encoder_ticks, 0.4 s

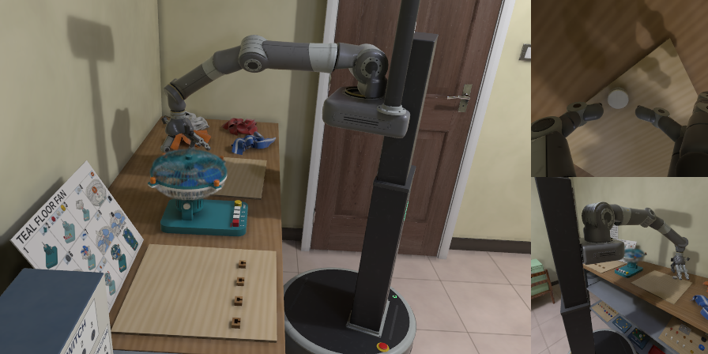R joints -23 84 -38 51 25 67 83, 764 75 54, -2 -4 -100, -37 -93 5, 48, tips 0 -37 158, 30 124 157, 0 35 160, -30 124 157. Torso joints 910. Base. Camera -201 1603 805, 32 -85 -42, -92 -38 6
1789,3006,1619,2628,2335,2815,2993,48,0,-37,158,30,124,157,0,35,160,-30,124,157,910,0,0,2048

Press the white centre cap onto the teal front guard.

1803,3054,1624,2578,2340,2805,3011,48,0,-37,158,30,125,157,0,35,160,-30,123,158,910,0,0,2048
